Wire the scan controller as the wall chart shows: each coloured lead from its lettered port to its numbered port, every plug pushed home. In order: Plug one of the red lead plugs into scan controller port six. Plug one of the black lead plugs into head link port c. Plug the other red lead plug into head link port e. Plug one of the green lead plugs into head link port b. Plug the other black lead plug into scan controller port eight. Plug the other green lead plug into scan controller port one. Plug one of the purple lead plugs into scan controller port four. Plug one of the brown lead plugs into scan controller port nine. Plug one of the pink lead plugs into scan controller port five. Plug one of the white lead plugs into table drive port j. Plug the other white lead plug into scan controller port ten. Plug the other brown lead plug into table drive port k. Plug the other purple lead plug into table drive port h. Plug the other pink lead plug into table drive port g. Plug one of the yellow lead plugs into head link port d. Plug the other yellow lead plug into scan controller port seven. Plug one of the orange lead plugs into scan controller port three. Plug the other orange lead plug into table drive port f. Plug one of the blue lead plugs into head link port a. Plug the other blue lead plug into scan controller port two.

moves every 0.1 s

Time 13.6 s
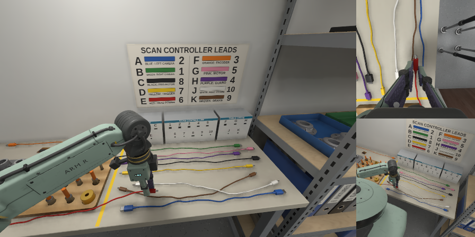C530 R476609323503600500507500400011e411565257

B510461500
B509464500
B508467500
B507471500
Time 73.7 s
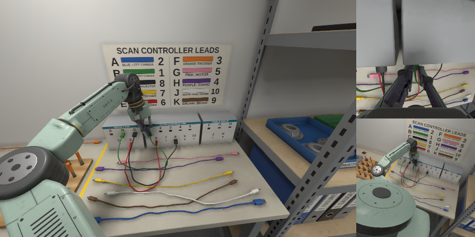C530 R468595384522597508596477514014e430560296

R500500499499500500510
R500500499499500500508
hold
hold
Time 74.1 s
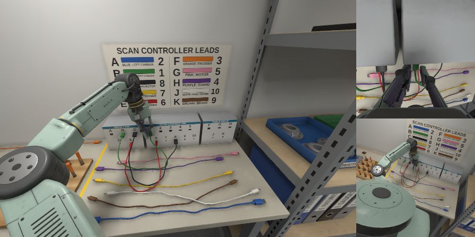C530 R468595384522597507596477514022e431560296

R500499499
R499493497
R500485494500500500512
R510479491500505501500
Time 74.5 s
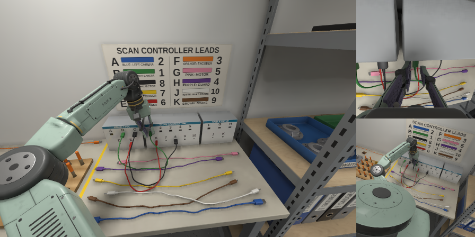C530 R468592383522597507596477514022e431559296

R523479488500512502500
R538487490500521503500e513490512
R548496493500529504500e519493520
R552501494500533505500e522497524
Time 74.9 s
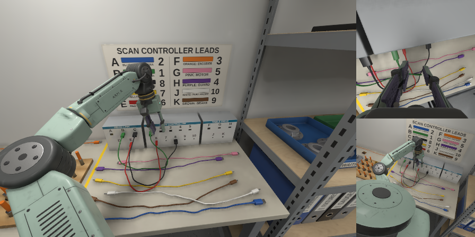C530 R482587379519598501597481487034e435555300

R552503494501533505500e523499524
R552502494502533504500e524499523
R550502494502532504500e525499522
R551501494503533504500e527499522
